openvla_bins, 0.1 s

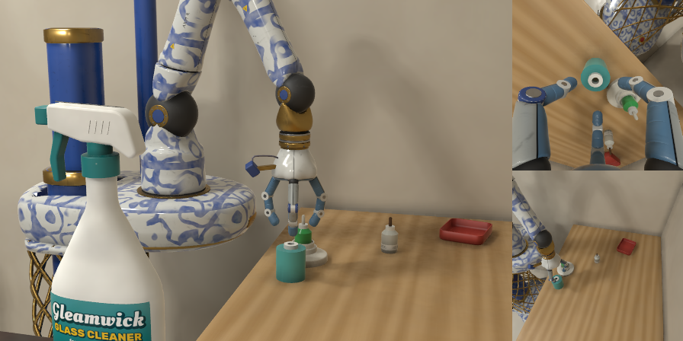R 73 101 1314, 0 98 22, 8 -22 97, 69, tips 0 -43 147, 37 21 147, -37 21 147. Base. Camera 1285, 0 -98 -21

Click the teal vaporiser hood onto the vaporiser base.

128 128 128 128 128 128 124 128 128 128 128 128 128 128 128 128 128 128 128
